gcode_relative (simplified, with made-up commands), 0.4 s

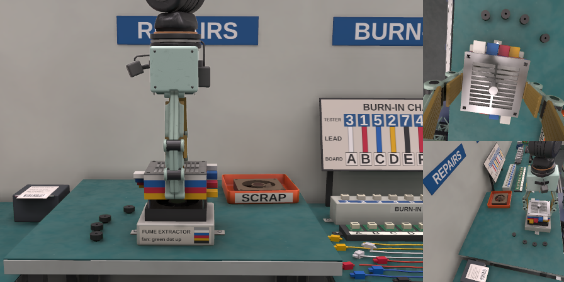R 686 -336 103, 0 0 -100, 1 -100 0, 107. Base. Camera 613 602 334, 1 -99 -17, -100 -1 0

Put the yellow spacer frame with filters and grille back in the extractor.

G91 G1 X-0.5 Y0.2 Z-16.9 A0.0 B0.0 C0.0 S103.3
